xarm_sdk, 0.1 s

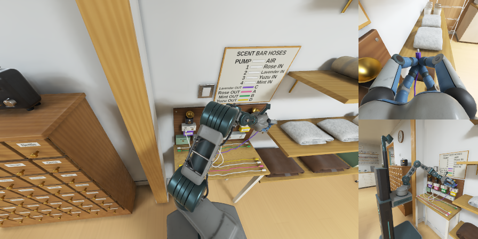R 494 -436 311, 16 -90 -40, -75 16 -65, 6, tips 0 -14 157, 15 0 157, 0 11 158, -8 0 158. Base. Camera 24 154 810, 75 -8 -66, -11 -99 0
arm.set_servo_cartesian([494.1, -435.5, 310.7, -121.7, -40.3, -148.1])
arm.set_gripper_position(30)
arm.move_thumb(0.0, -13.9, 156.9)
arm.move_index(15.2, 0.0, 157.1)
arm.move_middle(0.0, 10.8, 158.2)
arm.move_ring(-8.4, 0.0, 158.0)
base.move(0.0, 0.0, 0.0)

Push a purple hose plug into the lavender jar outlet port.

arm.set_servo_cartesian([498.5, -442.6, 364.7, -110.8, -43.1, -153.9])
arm.set_gripper_position(0)
arm.move_thumb(0.0, 13.7, 137.9)
arm.move_index(-24.3, 0.0, 125.6)
arm.move_middle(0.0, -31.7, 122.2)
arm.move_ring(32.1, 0.0, 122.0)
base.move(-0.1, 0.0, 0.0)
